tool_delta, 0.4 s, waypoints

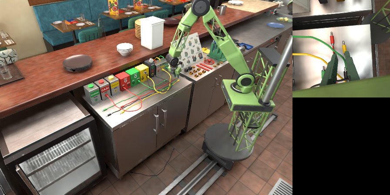R 278 993 1583, 28 92 29, 77 -4 -63, 21. Base. Camera 1913, -1 61 79, 100 1 0

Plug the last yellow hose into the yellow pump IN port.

R509513505498498510500 B500500500
